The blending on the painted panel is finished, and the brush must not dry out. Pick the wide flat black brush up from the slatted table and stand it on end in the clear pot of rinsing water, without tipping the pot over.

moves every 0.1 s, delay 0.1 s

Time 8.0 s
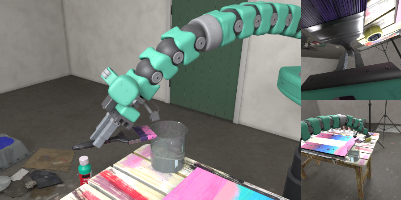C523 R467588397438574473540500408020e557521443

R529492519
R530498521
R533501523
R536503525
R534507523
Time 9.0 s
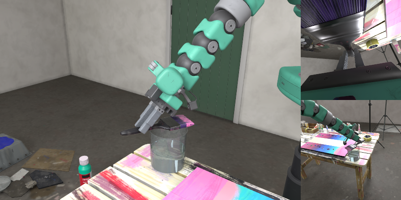C523 R494590415439574474540500408020e573497449

hold
R501504500
R500508500499501500500
R499505500
R500500500500500500500
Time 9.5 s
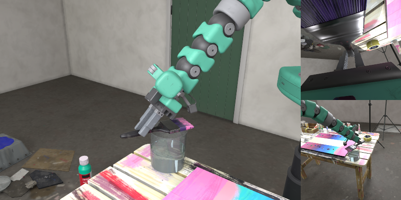C523 R493593415438574474539499408020e573499449

hold
hold
R501498500500500500518
hold
hold
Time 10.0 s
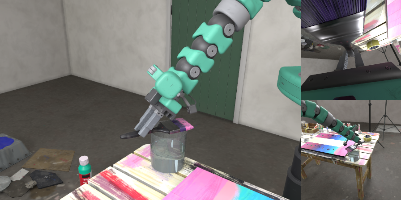C523 R493593415439574474539500408021e572499449

hold
R500499500500500499500
R499500500502500496500
R498501499504500492500
R498502499505500489500
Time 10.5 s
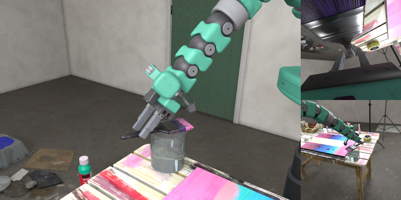C523 R493593415442578475539500408038e572499449

R497501498506500487500
R497503498506499486500
R497501499506499486500
R498501499506500487500
R497501499506500488500e480523501
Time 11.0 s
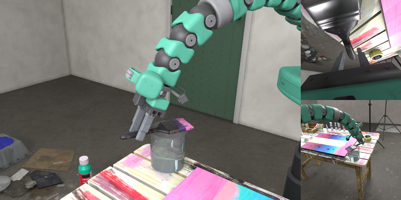C523 R491594414461591483539500408038e564503448

R497500499505500489500
R499501499503500491500
R500500499
R500499502501500499500
hold
